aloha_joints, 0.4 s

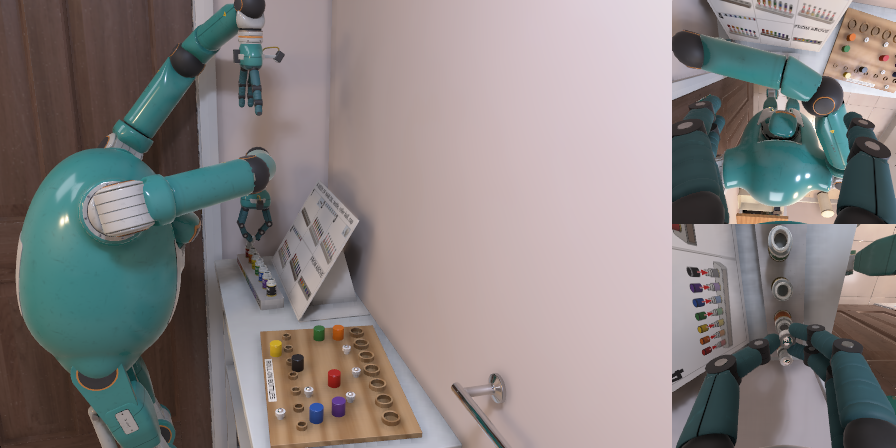R joints 107 1 -80 60 -77 85 79, 379 195 114, -7 0 -100, -100 0 7, 6, tips 0 -12 145, 12 13 147, -12 10 146. L joints 148 37 -84 62 -42 114 -24, 339 -4 528, 0 0 -100, 0 -100 0, 126, tips 0 75 145, 12 -74 147, -12 -74 147. Torso joints 486. Base. Camera 30 -1487 723, 32 89 -32, 94 -33 3
[2.579, 0.639, -1.468, 1.076, -0.731, 1.986, -0.418, 1.00, 0.000, 0.075, 0.145, 0.012, -0.074, 0.147, -0.012, -0.074, 0.147, 1.876, 0.010, -1.402, 1.041, -1.350, 1.481, 1.384, 0.05, 0.000, -0.012, 0.145, 0.012, 0.013, 0.147, -0.012, 0.010, 0.146, 0.486, 0.000, 0.000, 0.000]

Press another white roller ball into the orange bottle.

[2.579, 0.639, -1.467, 1.076, -0.731, 1.986, -0.418, 1.00, 0.000, 0.075, 0.145, 0.012, -0.074, 0.147, -0.012, -0.074, 0.147, 1.872, 0.003, -1.406, 1.035, -1.357, 1.470, 1.382, 0.00, 0.000, 0.002, 0.138, 0.012, -0.001, 0.141, -0.012, 0.002, 0.143, 0.486, 0.000, 0.000, 0.000]
